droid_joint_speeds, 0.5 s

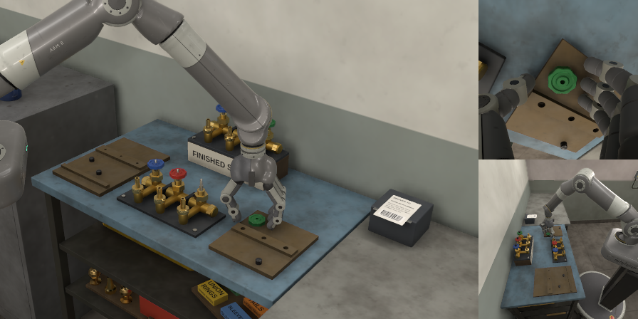R joints -13 54 -17 86 8 47 -6, 696 5 34, 5 -1 -100, 94 -32 5, 65, tips 0 -45 176, 30 43 178, 0 43 178, -30 43 178. Torso joints 809. Base. Camera 324 -1283 917, 22 85 -48, 97 -24 2

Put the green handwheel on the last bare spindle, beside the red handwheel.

[-0.01, -0.02, 0.01, 0.05, 0.01, -0.04, 0.01, 0.73, 0.000, 0.024, 0.000, 0.000, -0.024, 0.000, 0.000, -0.025, 0.000, 0.000, -0.023, 0.000, 0.000, 0.000, 0.000, 0.000]
